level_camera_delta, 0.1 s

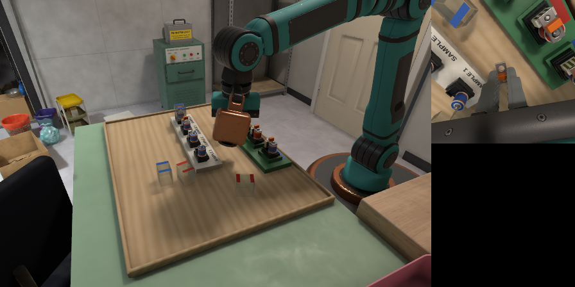R 46 358 582, 0 100 0, 100 0 -5, 12. Camera 1263, 0 54 84, 100 0 0

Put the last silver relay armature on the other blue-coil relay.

R502462525500542501496
